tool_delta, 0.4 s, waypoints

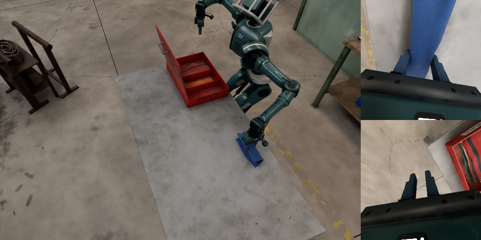R 123 1133 1783, 0 100 0, 0 0 -100, 20. L 372 1273 808, 0 100 -1, -95 0 -32, 44. Base. Camera 1319, -2 78 62, 100 3 0

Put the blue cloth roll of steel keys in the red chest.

R500499500500500500500 L483503447500499506491
